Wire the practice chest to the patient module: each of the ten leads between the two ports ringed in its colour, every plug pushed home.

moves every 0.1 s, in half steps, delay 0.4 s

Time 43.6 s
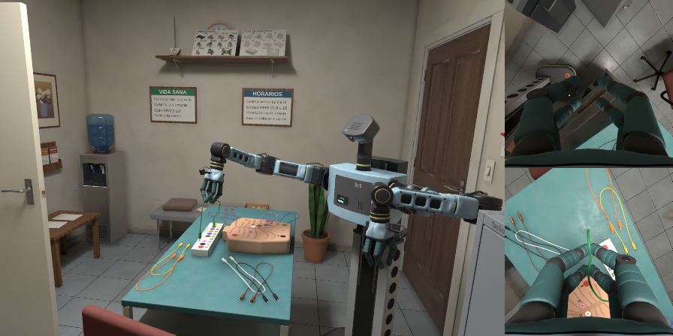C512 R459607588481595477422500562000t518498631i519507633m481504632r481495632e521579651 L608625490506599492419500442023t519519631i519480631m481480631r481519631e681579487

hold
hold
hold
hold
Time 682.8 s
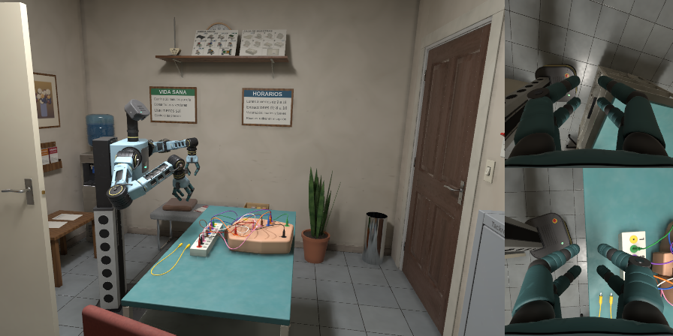C512 R414628668509591541598499481024t519480631i519520631m481520631r481480631e352612608 L397627814499600510599500511024t519520631i519480631m481480631r481521632e336586852

hold
B498494503
B495484509
B491472515
B488461520
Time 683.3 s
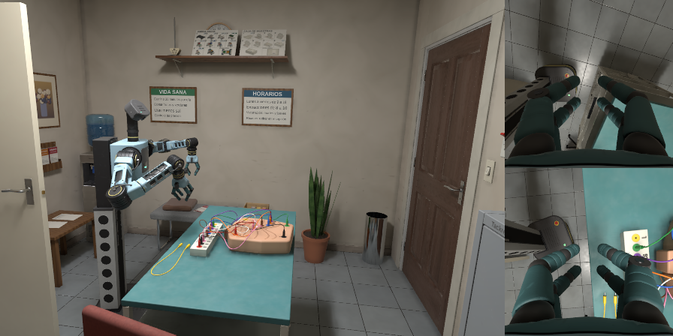C512 R413628668509591541598500479024t519480631i519520631m481520631r481480631e352613608 L397627814499600510599500511024t519520631i519480631m481480631r481521632e336586852

B486452525
B484445529
B482440532
B481437533
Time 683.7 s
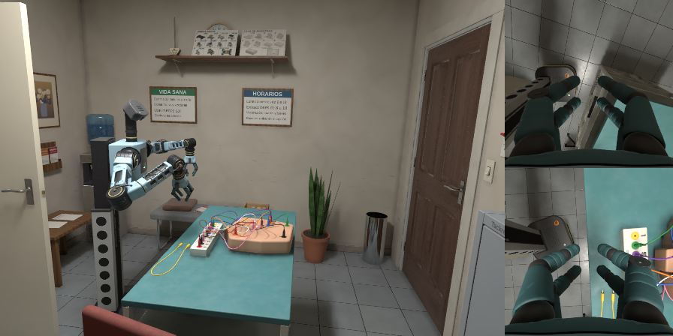C512 R414627664507591541598500482024t519480631i519520631m481520631r481480631e353613603 L393627809499600509599500515024t519520631i519480631m481480631r481521632e332586846

B482436533
B482438533
B483442531
B484448528
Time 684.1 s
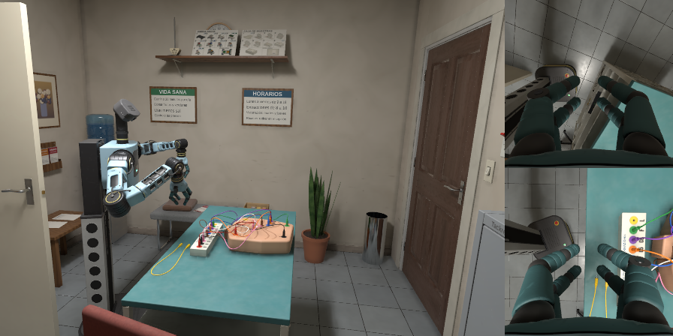C512 R415628647504591542600500490024t519480631i519520631m481520631r481480631e359613583 L381627790498600510597500523024t519520631i519480631m481480631r481521632e319586824

B487455523
B490465518
B493476512
B496488507
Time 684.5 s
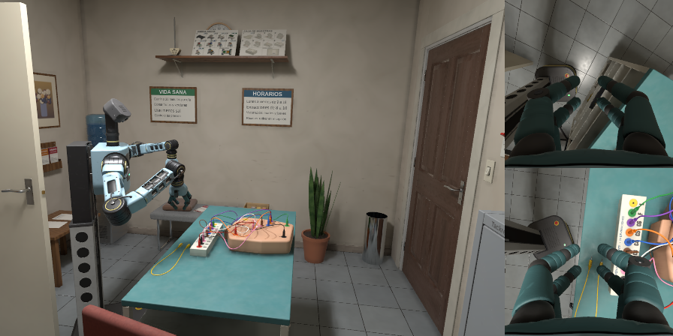C512 R418628630500590543600500500024t519480631i519520631m481520631r481480631e369613561 L371626768497599510595500532024t519520631i519480631m481480631r481521632e305586796

R498498507
hold
hold
hold
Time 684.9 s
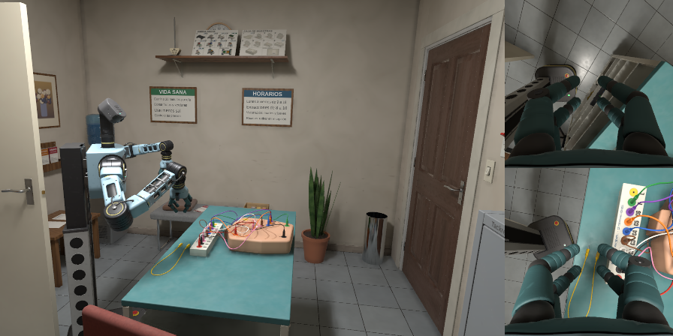C512 R420628621498590543600500504024t519480631i519520631m481520631r481480631e376613548 L367626757497599510593500537024t519520631i519480631m481480631r481521632e298586779

hold
R496516495507502500500
R494534495513506498500
R491554494525512496500
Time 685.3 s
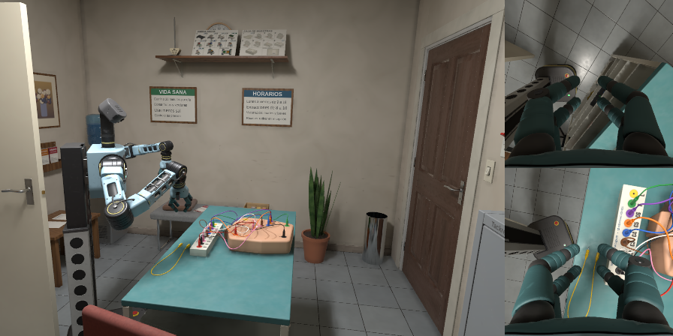C512 R420628622498591542600500505024t519480631i519520631m481520631r481480631e376613547 L366627758497600509593500537024t519520631i519480631m481480631r481521632e298586778

R490566490534516495500
R489578486545522494500
R487588482551524495500
R487590480551524495500
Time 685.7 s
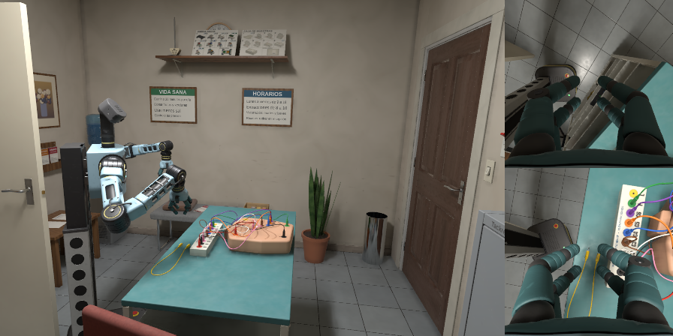C512 R420631621499588547600500503024t519480631i519520631m481520631r481480631e373616548 L366627758497600509593500537024t519520631i519480631m481480631r481521632e298586778

R488586484545522497500
R490576487538516497500
R494568492527512500500
R495554494516506498500
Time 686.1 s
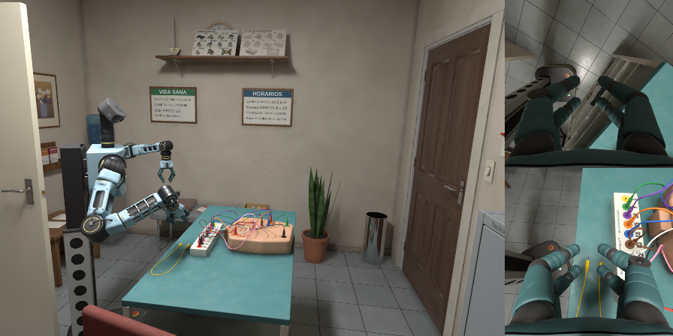C512 R418645620509571570599498490024t519480631i519520631m481520631r481480631e350630554 L366626758497600509593500537024t519520631i519480631m481480631r481521632e298586778

R498542497
R497524500
hold
hold
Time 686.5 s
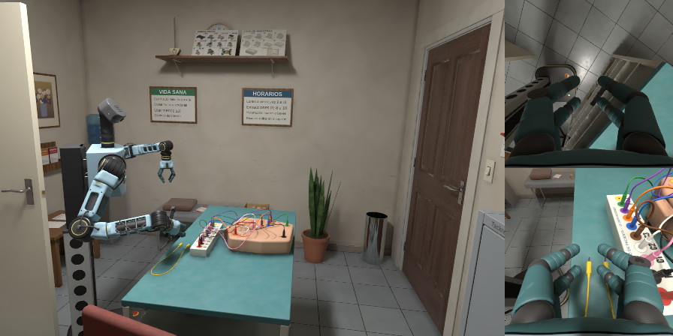C512 R417658618517554582598500480024t519480631i519520631m481520631r481480631e333635564 L366627758497600509593500537024t519520631i519480631m481480631r481521632e298586778

R499500498
hold
R499502498501500502500
R499514506506500501500
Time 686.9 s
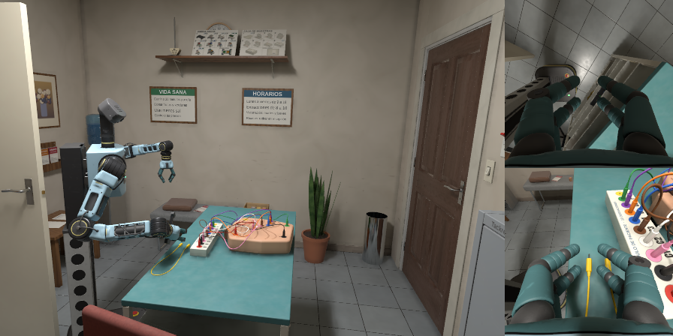C512 R417662618518552583598499479024t519480631i519520631m481520631r481480631e331636566 L366627758497600509593500537024t519520631i519480631m481480631r481521632e298586778

R501528512512502499500
R501538514515502496500
R500540513515502496500
R499534508512502499500
R500526503509502498500
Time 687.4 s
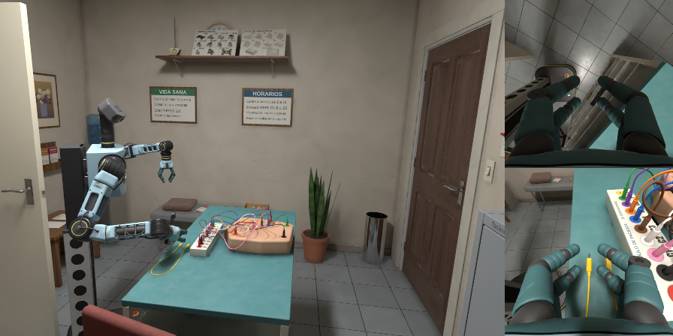C512 R417664618518551584598500479024t519480631i519520631m481520631r481480631e331636566 L366627758497600509593500537024t519520631i519480631m481480631r481521632e298586778

R500514500
hold
hold
hold
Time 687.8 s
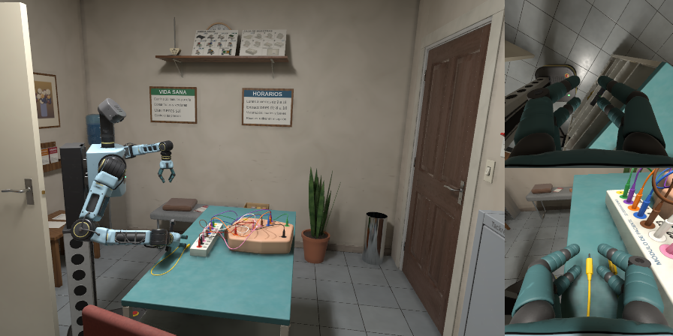C512 R418671621519543588598501478024t519480631i519520631m481520631r481480631e331639570 L366627758497600509593500537024t519520631i519480631m481480631r481521632e298586778

Rt500504500i500495500m500495500r500505500
R499500498
Rt500504500m500494500r500505500
Rt500504500i500495500m500494499r500505500
Rt500504500i500495500m500494499r500505500
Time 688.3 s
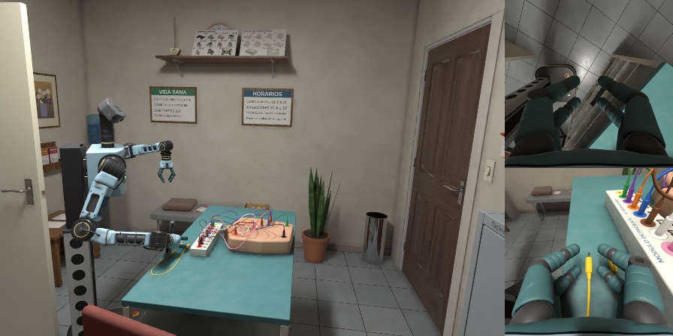C512 R418671621520542589598500478024t519480631i519520631m481520631r481480631e331639571 L366627758497600509593500537024t519520631i519480631m481480631r481521632e298586778

Rt500504500i500495500m500494499r500505500
Rt500504500i500495500m500494500r500505500
Rt500504500i500495500m500499500r500501500
Rt500504500i500495500m500501500
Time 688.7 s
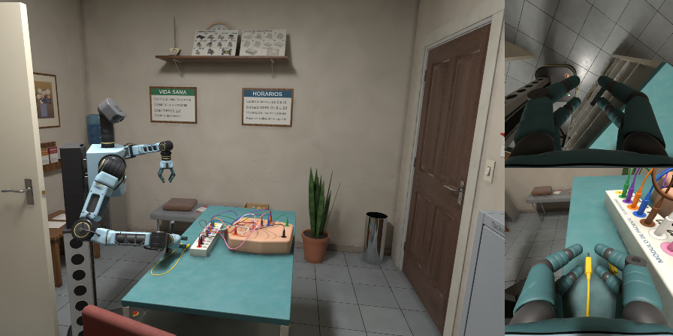C512 R418671621520542588597500478015t519484631i519516631m481517632r481485631e331639571 L366627758497600509593500537024t519520631i519480631m481480631r481521632e298586778

Rt500494500i500507500m500492497r500508497
Ri500509500m500484493r500515493
hold
Rm500486493r500513494
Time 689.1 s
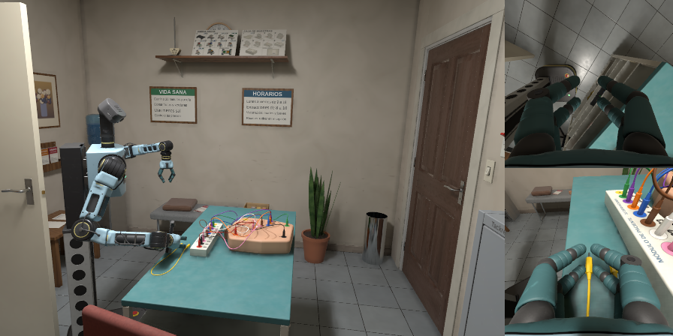C512 R418671621520542588597500478005t519489631i519510631m481513632r481488632e331639571 L366627758497600509593500537024t519520631i519480631m481480631r481521632e298586778

hold
hold
hold
hold
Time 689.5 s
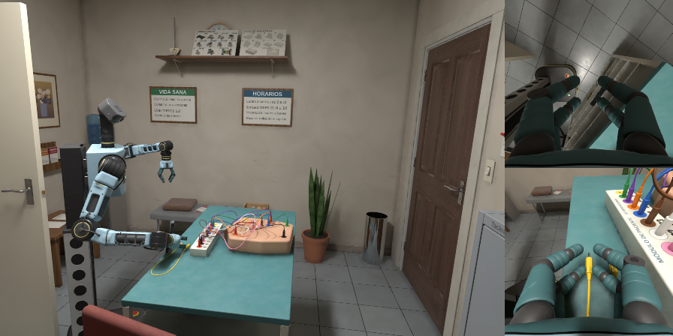C512 R418671621520542588598500478014t519484631i519515631m481511631r481489631e331639571 L366627758497600509593500537024t519520631i519480631m481480631r481521632e298586778

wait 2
R497480500
R499458498
R500428500
R503406500502500499500
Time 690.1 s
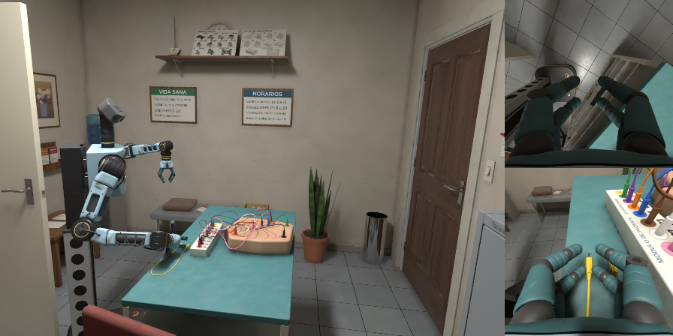C512 R418671621520542588598500478017t519484631i519517631m481511631r481489631e331639571 L366627758497600509593500537024t519520631i519480631m481480631r481521632e298586778

R504380502504500499500
R507362502506502498500
R507350502506502498500
R507346502506504498500
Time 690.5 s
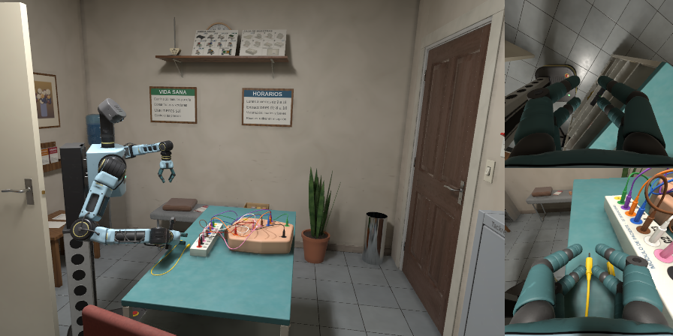C512 R418667621520543588597501478017t519484631i519517631m481511630r481489631e330638570 L366627758497600509593500537024t519520631i519480631m481480631r481521632e298586778

R508344504509502498500
R508344507509502498500
R509344508510504497500
R508344514509504496500
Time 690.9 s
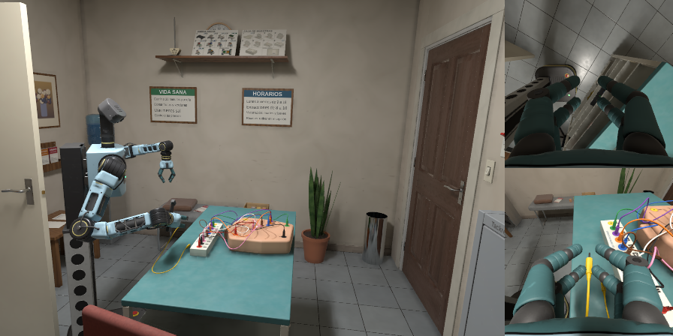C512 R419642621521541589597500477017t519484631i519517631m481511630r481489631e333637565 L366627758497600509593500537024t519520631i519480631m481480631r481521632e298586778

R507344520509504496500
R506344525510504497500
R508346531510504497500
R509346536510504497500
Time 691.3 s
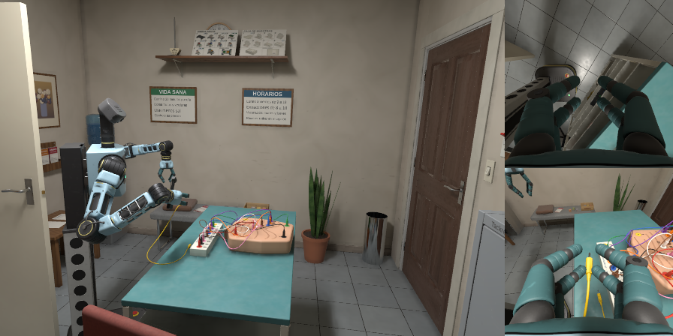C512 R421615622523538590597500475017t519484631i519517631m481511630r481489631e345635559 L366627758497600509593500537024t519520631i519480631m481480631r481521632e298586778

R508348541509504496500
R508350544509504496500
R508356544509504498500
R507364540509502498500
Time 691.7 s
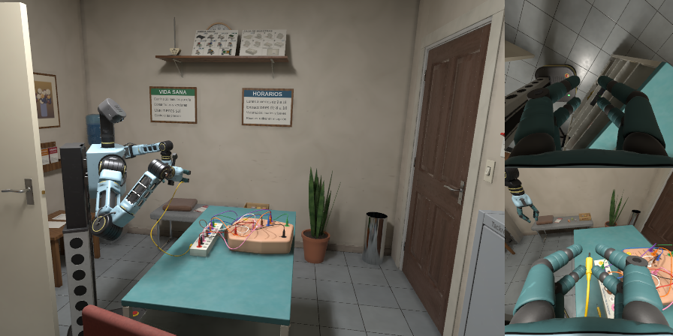C512 R423591626526534590596500473017t519484631i519517631m481511630r481489631e364626552 L366627758497600509593500537024t519520631i519480631m481480631r481521632e298586778

R507380532508502497500
R506398528508502497500
R504420522
R503438518
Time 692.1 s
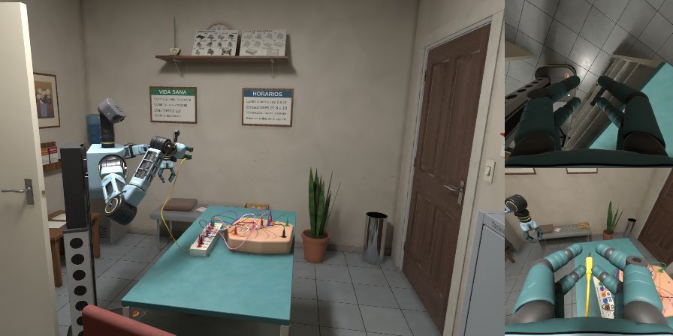C512 R425562634528530591596500471017t519484631i519517631m481511630r481489631e380604545 L366627758497599509593500537024t519520631i519480631m481480631r481521632e298586778

R503462510504502499500
hold
hold
hold
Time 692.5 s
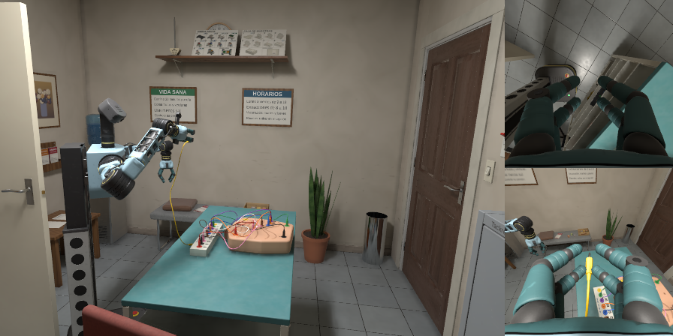C512 R426543640529527592595500470017t519484631i519517631m481511630r481489631e380577540 L366627758497599509593500537024t519520631i519480631m481480631r481521632e298586778

hold
R496498498
hold
hold
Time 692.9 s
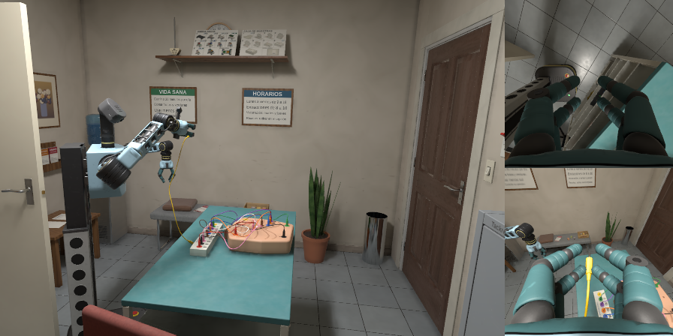C512 R427539642530526592595500469017t519484631i519517631m481511630r481489631e377570539 L366627758497600509593500537024t519520631i519480631m481480631r481521632e298586778

B501502500
B505508500
B510516500
B515525500
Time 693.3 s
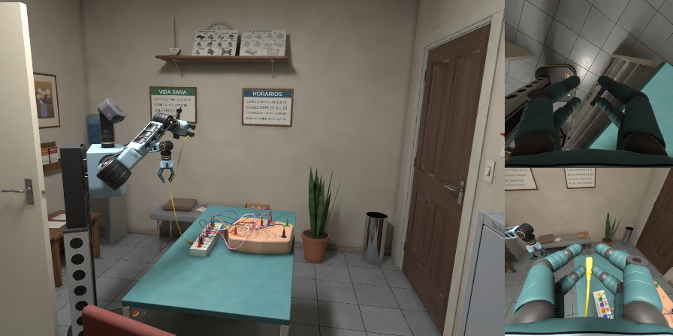C512 R427538641530526592595500469017t519484631i519517631m481511630r481489631e377570539 L366627758497600509593500537024t519520631i519480631m481480631r481521632e298586778

B519532500
B524539500
B528545500
B531551500
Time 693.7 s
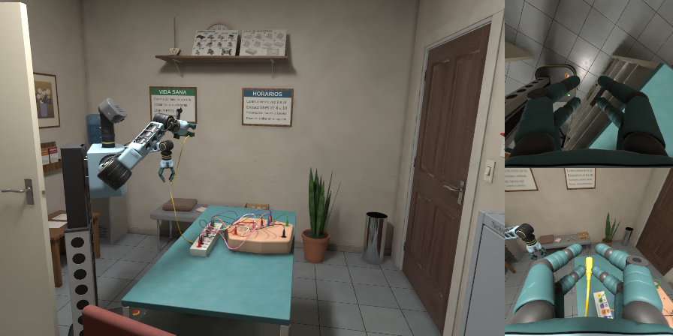C512 R427538642530525592595500469017t519484631i519517631m481511630r481489631e378570543 L367626759497599510593500537024t519520631i519480631m481480631r481521632e298586782

B533555500
B535558500
B536559500
B536559500
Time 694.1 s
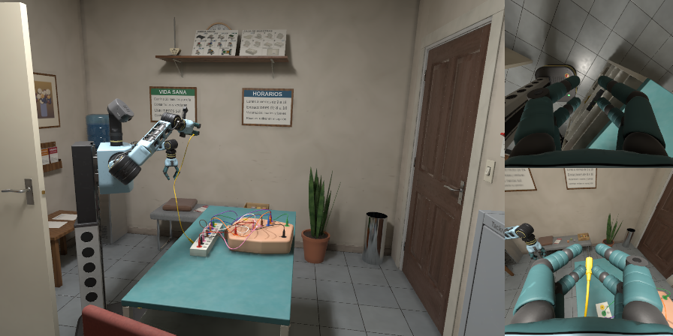C512 R430538663530526592595500469017t519484631i519517631m481511630r481489631e381570561 L370626780497599509593500537024t519520631i519480631m481480631r481521632e301586801

B535559500
B534557500
B533553500
B530549500
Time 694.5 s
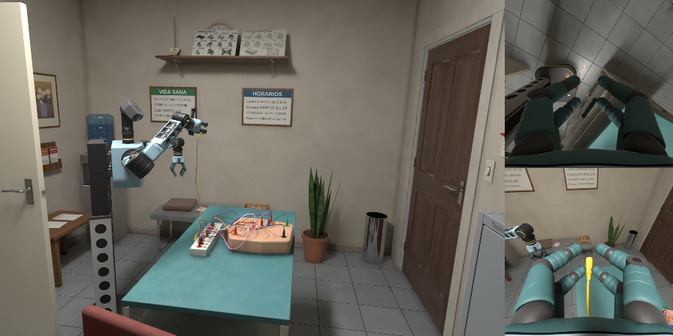C512 R435538692530526592595500469017t519484631i519517631m481511630r481489631e386570590 L375627808497600509593500537024t519520631i519480631m481480631r481521632e306586829

B527544500
B523537499
B518530500
B513522500
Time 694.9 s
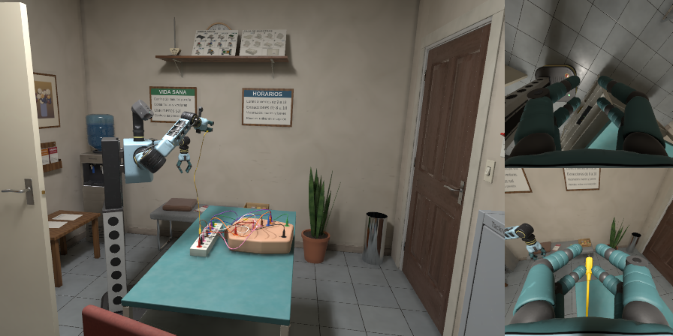C512 R439538720530526592595500469017t519484631i519517631m481511630r481489631e390570618 L379627837497600509593500537024t519520631i519480631m481480631r481521632e310586857

B508514500
hold
hold
hold
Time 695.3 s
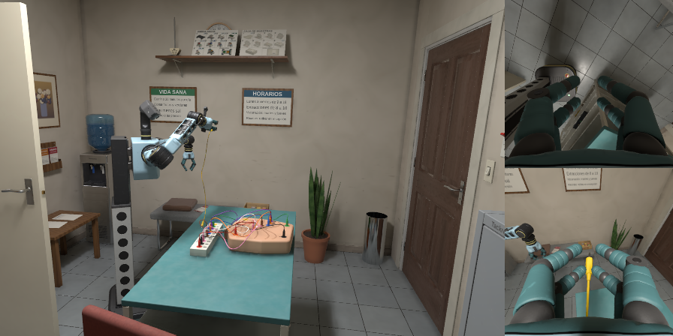C512 R443538740530526592595500469017t519484631i519517631m481511630r481489631e393571637 L382627856496600509593500537024t519520631i519480631m481480631r481521632e313586876

B500501500
hold
hold
hold
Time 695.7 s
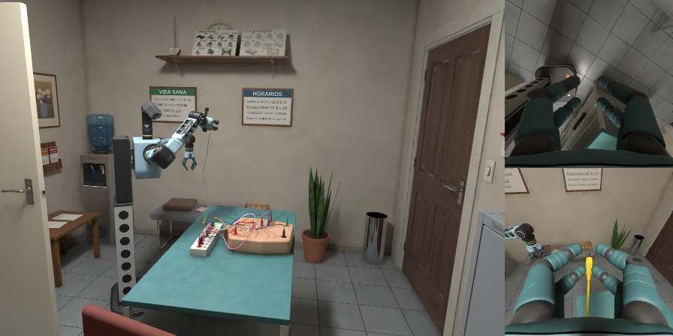C512 R443538743530526592595500469017t519484631i519517631m481511630r481489631e394571641 L383627860497600509593500537024t519520631i519480631m481480631r481521632e314586880

hold
hold
hold
hold
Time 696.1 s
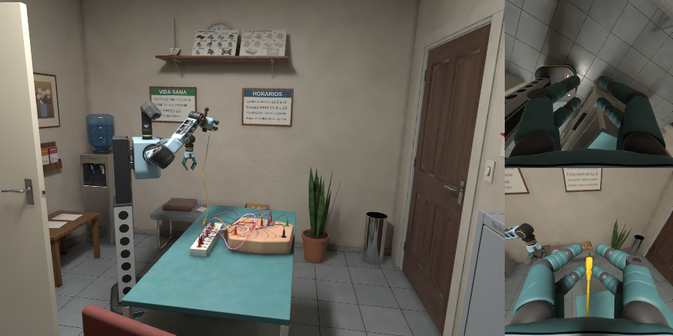C512 R443538743530526592595500469017t519484631i519517631m481511630r481489631e394570641 L383627859497600509593500537024t519520631i519480631m481480631r481521632e314586880

R512496506500502500500
R528492511500504500500
R549486519500506500500
R564484522500510500500
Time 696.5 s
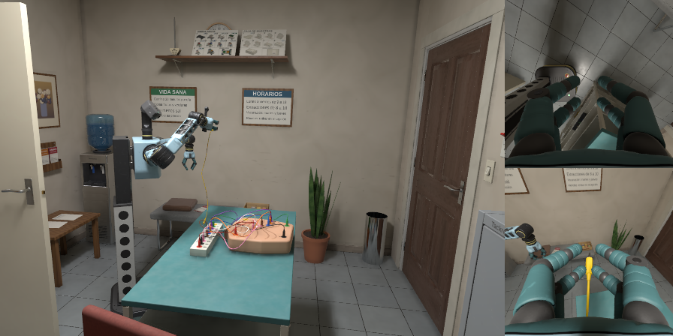C512 R443538743530526592595500469017t519484631i519517631m481511630r481489631e394570641 L383626859497599509593500537024t519520631i519480631m481480631r481521632e314586880

R579480529500514500500
R591476532499516498500
R595474534499518498500e529428553
R598474534500520497500e540446557
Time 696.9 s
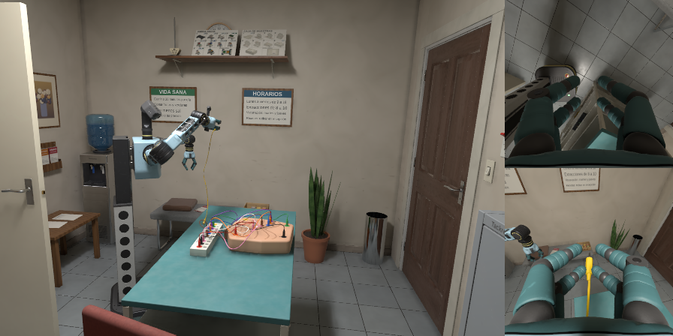C512 R448537745531526591595501467017t519484631i519517631m481511630r481489631e392563642 L383627859497599509593500537024t519520631i519480631m481480631r481521632e314586880

R598476534502522499500e544456559
R598476534502522499500e543458565
R598474534502520499500e547464570
R595474534502520499500e551474572
